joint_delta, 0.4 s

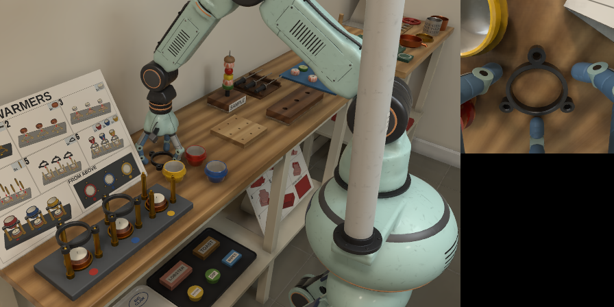R joints -11 42 96 -2 35 13, 501 102 15, 0 0 -100, 100 -1 0, 81, tips 0 -49 146, 42 24 146, -42 24 146. Torso joints 284. Base. Camera -229 873 737, 45 -70 -55, -81 -58 6

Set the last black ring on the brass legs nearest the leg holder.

R500502498501501499487t500508500i494497500m505498500 B500500500
